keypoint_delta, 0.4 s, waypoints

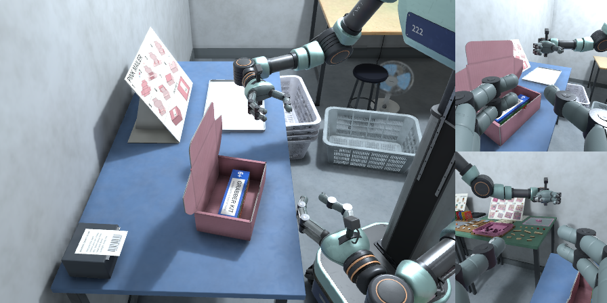R 117 602 875, 34 0 -94, -94 1 -34, 57, tips 0 -38 146, 12 37 146, -12 37 147. L 167 602 535, -35 0 94, 94 0 35, 28, tips 0 23 146, 12 -22 147, -12 -22 147. Base. Camera 877, -2 65 76, 100 2 0

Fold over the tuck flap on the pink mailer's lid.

R500500501497500498505500502t500500500i500500500m500500500 L500500501t500501500i500500500m500500500 B506505489
